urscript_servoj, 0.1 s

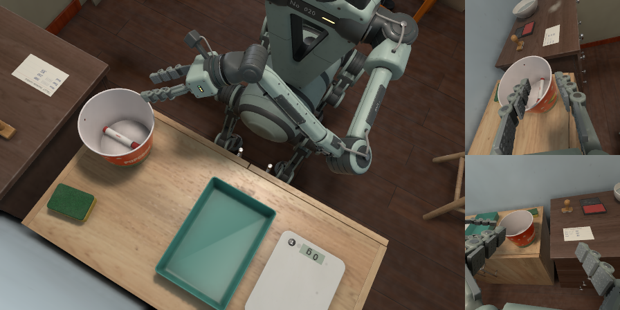R joints 12 75 59 122 94 -98 -138, 410 -430 294, 88 14 -45, -4 -93 -37, 116. L joints 81 8 -51 100 -112 73 2, 542 -205 196, 35 -77 -53, -94 -26 -23, 47. Torso joints 199. Camera 877 129 959, -34 -13 -93, -50 87 6
servoj([0.2136, 1.3175, 1.0251, 2.1283, 1.6334, -1.7131, -2.4160]) # right
rq_move(0) # right
servoj([1.4178, 0.1470, -0.8954, 1.7438, -1.9588, 1.2753, 0.0269]) # left
rq_move(153) # left
set_torso([0.199])

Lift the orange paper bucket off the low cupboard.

servoj([0.2140, 1.3157, 1.0256, 2.1277, 1.6346, -1.7125, -2.4177]) # right
servoj([1.4843, 0.0479, -0.9596, 1.6206, -1.9954, 1.3126, 0.0604]) # left
